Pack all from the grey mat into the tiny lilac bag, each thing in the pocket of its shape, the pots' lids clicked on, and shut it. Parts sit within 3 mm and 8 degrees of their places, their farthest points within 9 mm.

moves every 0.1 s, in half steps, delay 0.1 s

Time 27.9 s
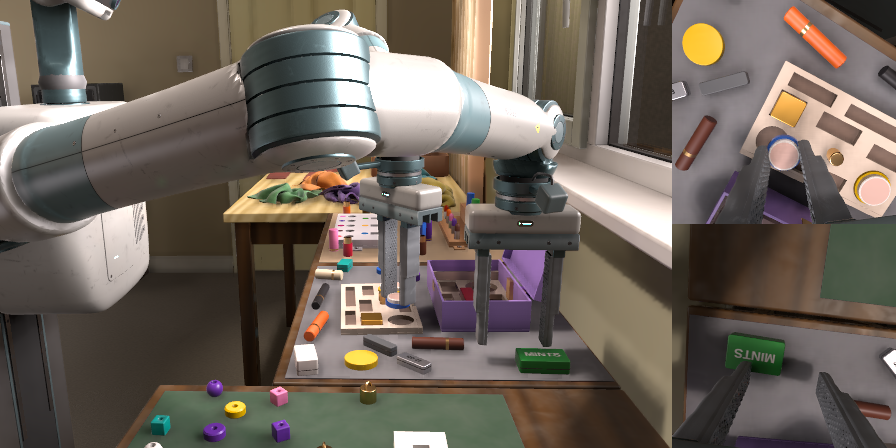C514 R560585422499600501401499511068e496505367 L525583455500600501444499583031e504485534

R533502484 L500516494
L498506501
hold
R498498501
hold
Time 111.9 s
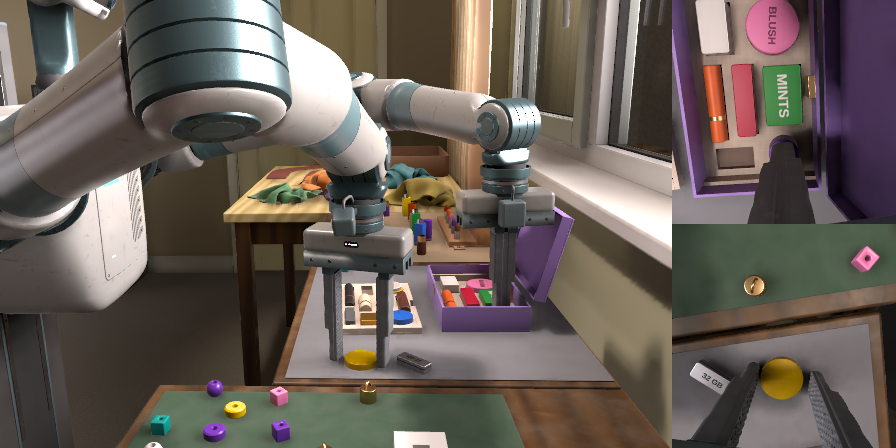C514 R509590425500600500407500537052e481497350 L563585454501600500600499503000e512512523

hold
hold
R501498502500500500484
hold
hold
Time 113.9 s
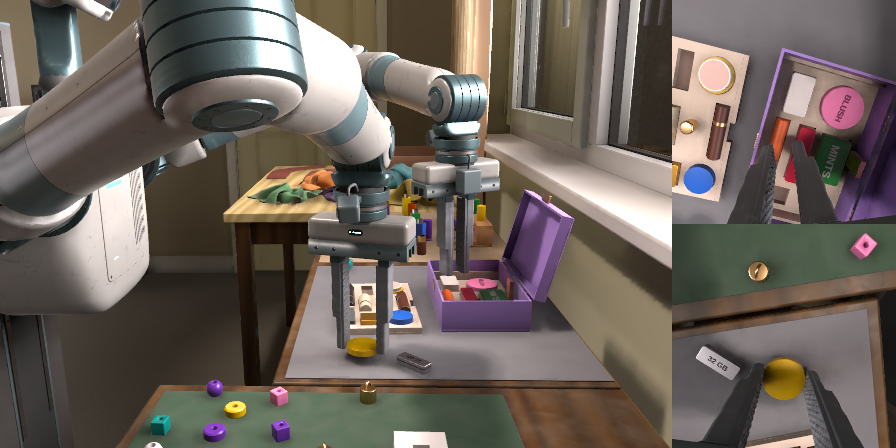C514 R511587430500600500407500537042e482495353 L548577474501600500592499539027e509499547

R528466613e557472604 L423500597501456502508
R527484617 L423500597501456502500
R528494619 L422500595501456502508
R528498619 L423498597501456502500e454480597
R527498617 L424498594501456502505e450480597
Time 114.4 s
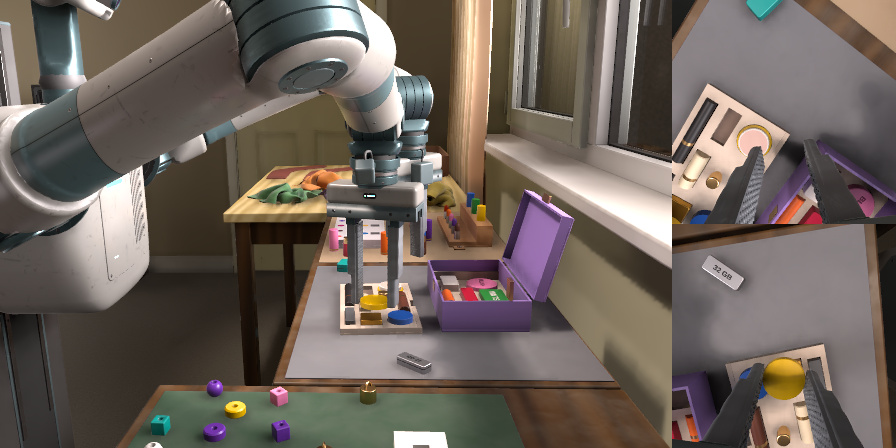C514 R517581454500600500407500537042e493489374 L531577494501600500575499566042e502493570

R527500617 L424504594501456502500e449486593
R527498617 L422514595501456502500e449498593
R527506611 L424528594501456502500e448508591
R524518601 L425542592501456502500
R517524578e520522580 L435542576500458500500
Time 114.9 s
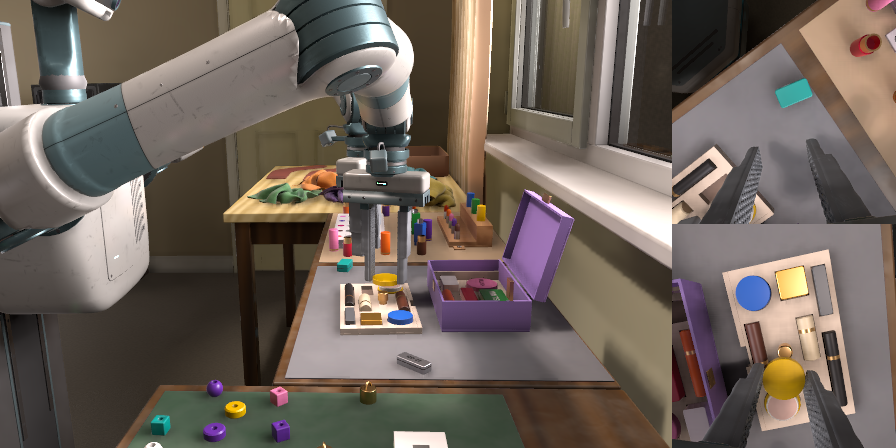C514 R523581479500600499407500537042e502490398 L516580515501600500549500587047e491491591

R511522549 L450534557500462500500
R504516522 L469520535500474500500
L484508515501486502500
hold
hold
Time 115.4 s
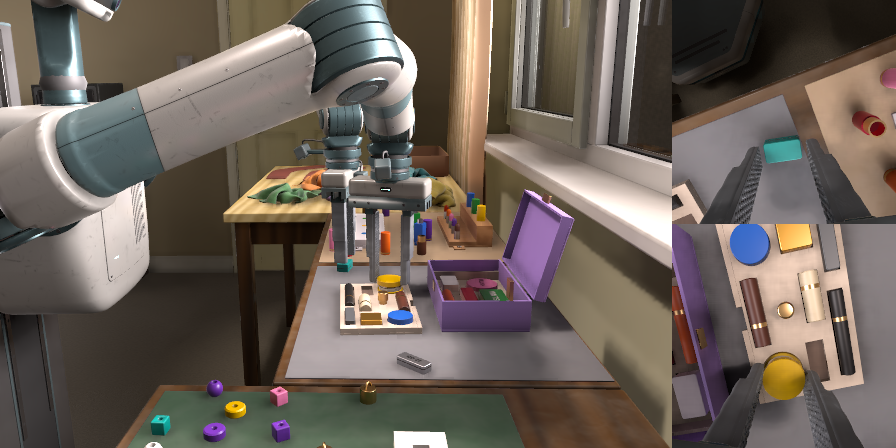C514 R525585488500600500407500537042e504493409 L507586525500600500529500596047e483494603

hold
hold
hold
R499498496 L499500496
R498496494 L498500494
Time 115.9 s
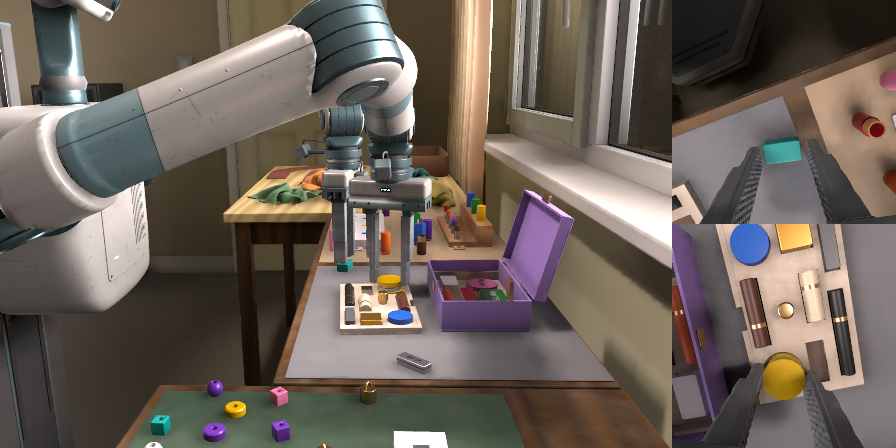C514 R525585488500600500407500537042e505494409 L507586525500600500529500596047e483494603

hold
L499498496
hold
hold
R499500498
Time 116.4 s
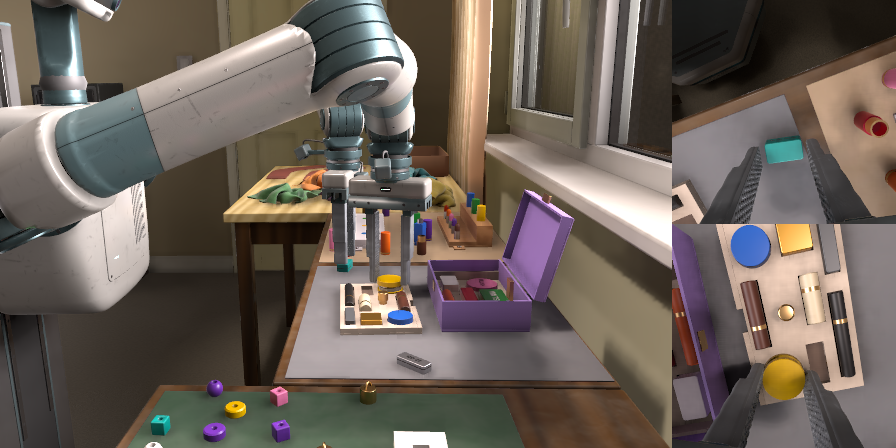C514 R525585487500600500407500537042e504493408 L507586525500600500529500596047e484494602

R499502498
R499504498
R498508499
R498510499
R498510499
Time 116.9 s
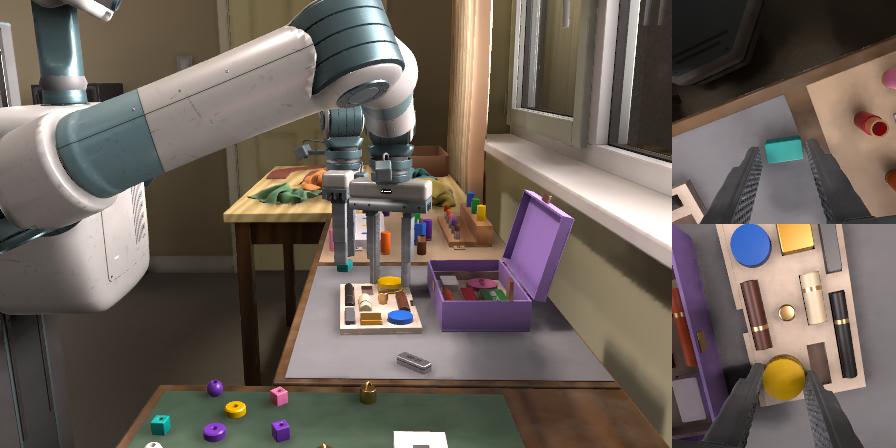C514 R525586487500600500407500537042e505494408 L508586525500600500529500596047e484494602

R499506498
hold
hold
R498502499500500500510
R498502499500500500506
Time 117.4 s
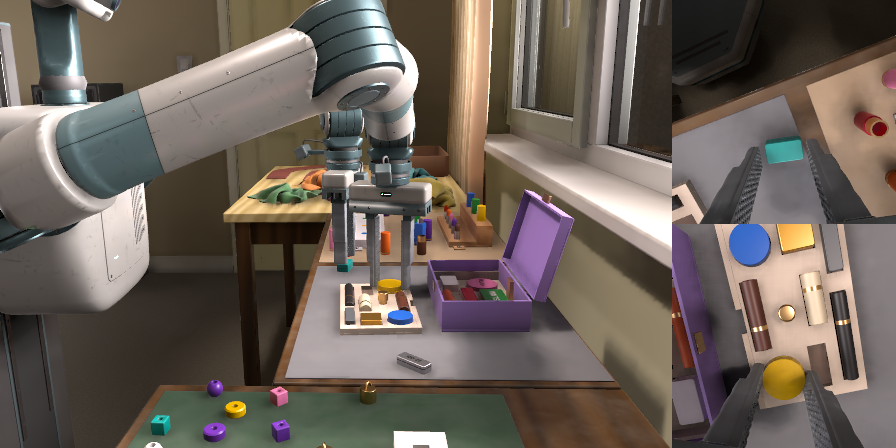C514 R526587487500600500407500537053e505495408 L507586525500600500529500596047e484494602

hold
R498490499 L498500499
R498480499 L498504499
R499478498 L499510498
L499514498
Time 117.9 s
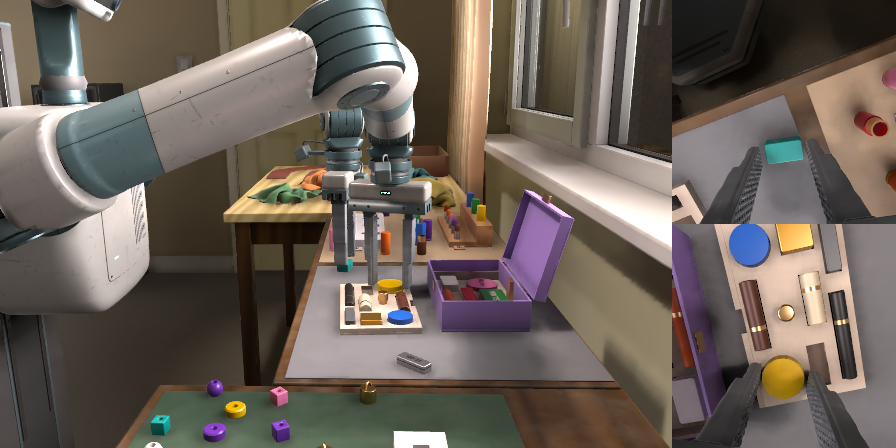C514 R525586487500600500407500537048e505494408 L508587525500600500529500596047e484494602

L499512498
hold
hold
hold
R498498499500500500460 L498498499
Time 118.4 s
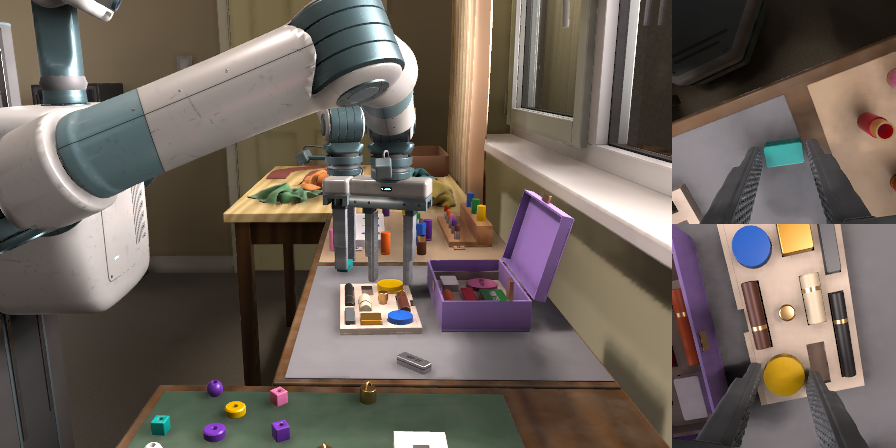C514 R526585487500600500407500537048e505494408 L508589525500600500529500596047e485496602

R498498499500500500460
R498498499500500500460
hold
hold
R498500499
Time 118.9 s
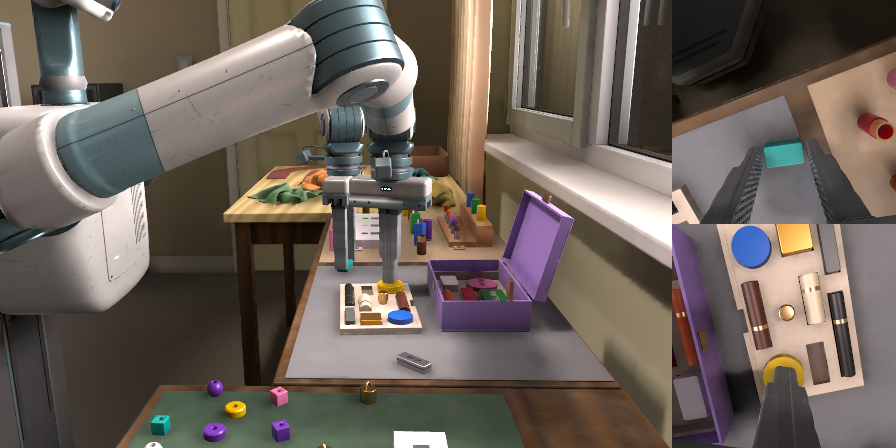C514 R525585487500600500407500537000e505494408 L508589525500600500529500596047e485496602

R498504501
R498514501
R499524498
R499532498
R499542496
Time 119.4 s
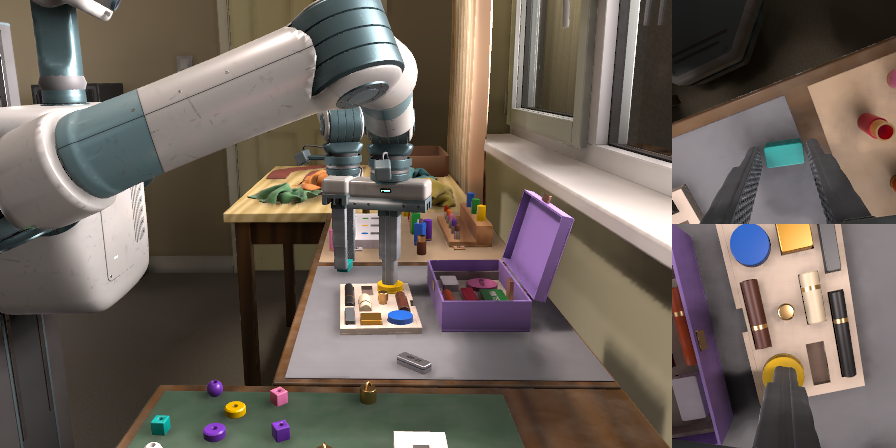C514 R525586487500600500407500537000e505494408 L507589525500600500529500596047e485495602

R499544496
R499544496
hold
hold
hold
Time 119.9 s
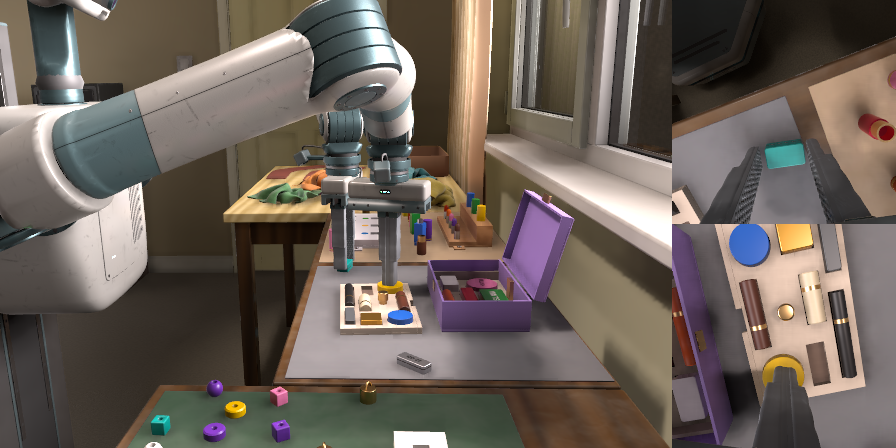C514 R525586487501600500407501537000e505495408 L507589525500600500529500596047e485496602

hold
hold
hold
L502500499500500500485
hold
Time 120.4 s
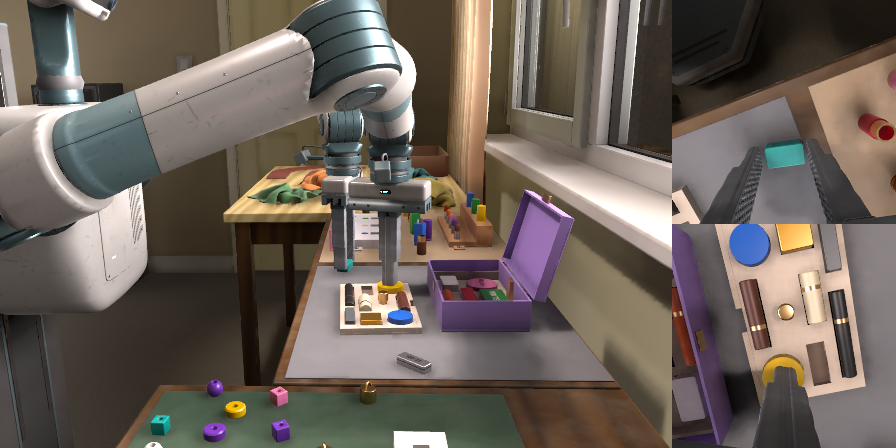C514 R525586487500600500407500537000e505495409 L507589525500600500529500596043e485496602

hold
hold
R499536496e506514505 L500500500500500500493
R499522496e503506503 L500500500500500500504
R499504496e501498502
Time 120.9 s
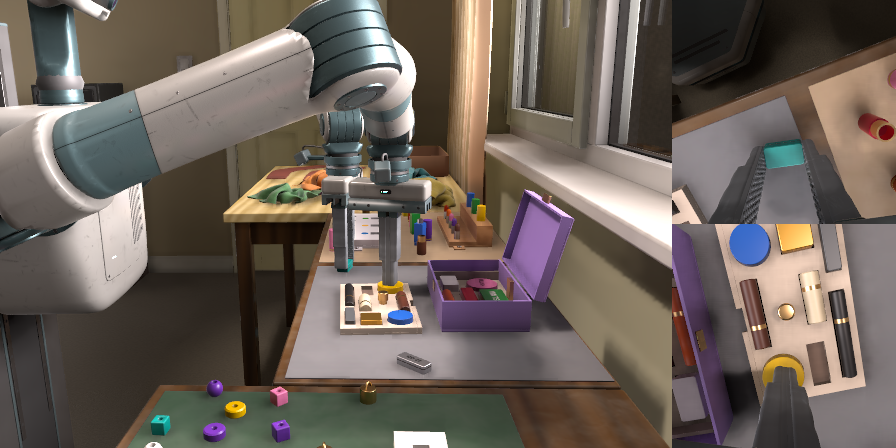C514 R525586487500600500407500537000e505495409 L507589525500600499529501596039e485496602

R499482496e496490495
R498468488500502500500e492482488 L503494495502504499500
R497466470500508500500e489478470 L508482485502514499500
R497476440500514500511e486482446 L515462468502524499500
R499490406500520500500e483490417 L527438446500534500500
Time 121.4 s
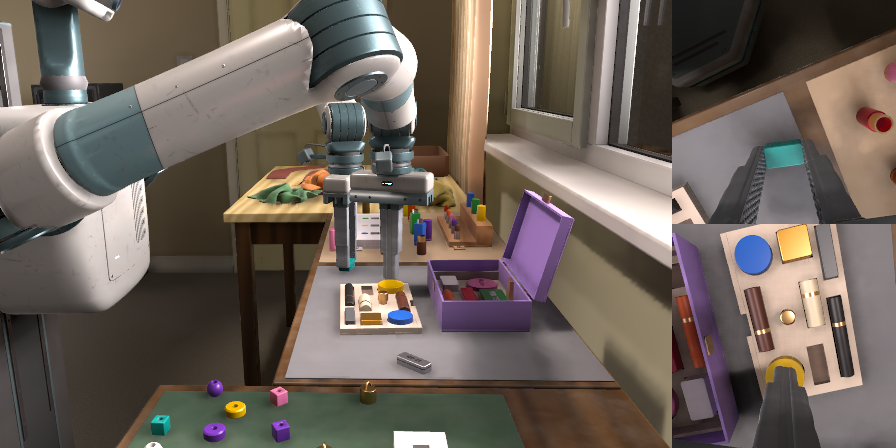C514 R526582485500600500408500539000e504492407 L509587524500600500533500594039e485495602

R500498383500522500522e478494398 L540430425500540500500
R501498372500522500500e472496387 L547434415500544500500
R500500368500522500513e466500387 L550452410499544498500
R500500368500522500500e462504388 L550474410499544498500
R500500368500522500513e456506390 L550490410499544498500
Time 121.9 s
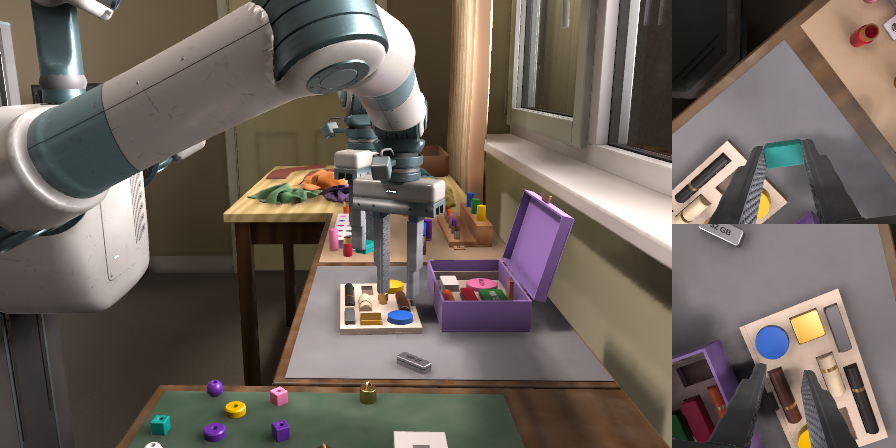C514 R526582460500600500415500553037e498490386 L518575508500600500560500580039e492489588

R500498368498522501500 L552498409500544500500
R498504369498522501503 L552500411500544500500
R499516371498522501500 L552500411499544498500
R500526383500520500500e454526416 L551500412499544498500e536520412
R499528408500518500500 L551498412499544498500e533520409
